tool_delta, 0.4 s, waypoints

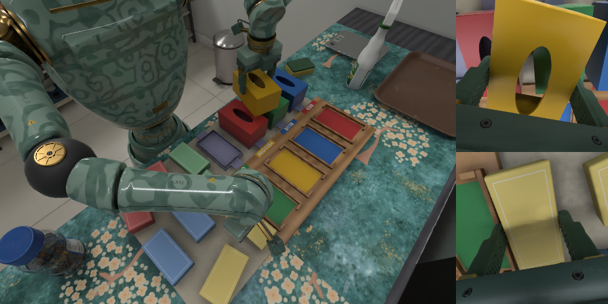R 40 561 160, 9 99 7, -67 11 -73, 59. L 72 445 533, -1 100 0, 88 1 48, 82. Base. Camera 609, -2 83 55, 100 2 0

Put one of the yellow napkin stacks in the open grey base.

R498497475500500500489 L500500500500500500490 B500500500
